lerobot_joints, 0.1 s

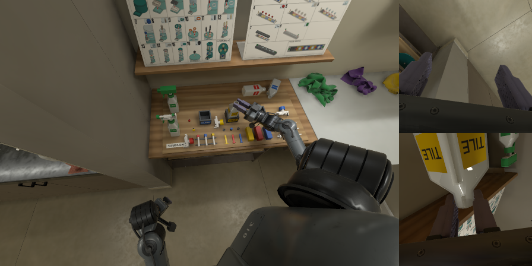R joints -30 14 48 93 -42 27 17, 359 -560 1019, 100 4 0, -4 100 0, 25. L joints -10 7 -31 120 3 -107 29, 310 89 938, 0 0 -100, 0 100 0, 94. Torso joints 564. Base. Head -50 65. Camera 200 -48 1676, 28 -33 -90, -77 -64 0
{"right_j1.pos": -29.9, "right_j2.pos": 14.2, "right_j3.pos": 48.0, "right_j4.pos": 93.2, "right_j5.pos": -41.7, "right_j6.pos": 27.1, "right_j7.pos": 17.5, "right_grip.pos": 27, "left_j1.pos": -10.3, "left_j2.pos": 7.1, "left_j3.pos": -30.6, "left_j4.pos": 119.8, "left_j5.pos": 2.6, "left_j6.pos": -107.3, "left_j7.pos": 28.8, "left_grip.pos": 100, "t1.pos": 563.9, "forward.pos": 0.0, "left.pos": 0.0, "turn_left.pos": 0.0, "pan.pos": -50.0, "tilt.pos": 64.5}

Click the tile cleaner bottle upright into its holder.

{"right_j1.pos": -30.4, "right_j2.pos": 13.9, "right_j3.pos": 47.2, "right_j4.pos": 92.2, "right_j5.pos": -42.0, "right_j6.pos": 26.1, "right_j7.pos": 17.5, "right_grip.pos": 0, "left_j1.pos": -10.6, "left_j2.pos": 7.3, "left_j3.pos": -30.4, "left_j4.pos": 120.2, "left_j5.pos": 2.6, "left_j6.pos": -107.5, "left_j7.pos": 28.7, "left_grip.pos": 100, "t1.pos": 563.0, "forward.pos": -0.1, "left.pos": 0.1, "turn_left.pos": 0.0, "pan.pos": -50.0, "tilt.pos": 64.5}
